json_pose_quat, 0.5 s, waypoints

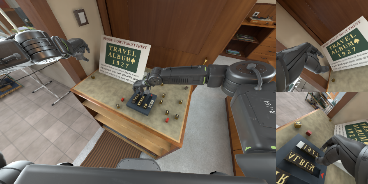R 521 23 71, 1 1 -100, 48 88 1, 15, tips 13 20 104, 13 59 105, 6 36 61, -9 34 55, -18 33 49. L 541 268 315, 47 -1 -88, -88 0 -47, 20, tips 12 -17 105, 12 -61 106, 5 -37 62, -8 -34 55, -18 -33 50. Base. Camera 131 5 540, 64 3 -76, 5 -100 0
{"right": {"position": [0.521, 0.023, 0.071], "rotation": [0.004, 0.247, 0.969, 0.006], "gripper": 0.015, "thumb": [0.013, 0.020, 0.104], "index": [0.013, 0.059, 0.105], "middle": [0.006, 0.036, 0.061], "ring": [-0.009, 0.034, 0.055], "little": [-0.018, 0.033, 0.049]}, "left": {"position": [0.541, 0.268, 0.315], "rotation": [0.170, -0.686, 0.685, -0.176], "gripper": 0.020, "thumb": [0.012, -0.017, 0.105], "index": [0.012, -0.061, 0.106], "middle": [0.005, -0.037, 0.062], "ring": [-0.008, -0.034, 0.055], "little": [-0.018, -0.033, 0.050]}, "base": [0.000, 0.000, 0.000]}

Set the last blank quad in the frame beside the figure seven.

{"right": {"position": [0.531, -0.015, 0.099], "rotation": [0.005, 0.390, 0.921, 0.004], "gripper": 0.018, "thumb": [0.013, 0.018, 0.104], "index": [0.013, 0.061, 0.105], "middle": [0.006, 0.036, 0.062], "little": [-0.017, 0.033, 0.049]}, "left": {"position": [0.541, 0.267, 0.315], "rotation": [0.169, -0.684, 0.687, -0.177], "gripper": 0.019, "index": [0.012, -0.061, 0.105]}, "base": [0.000, 0.000, -0.001]}
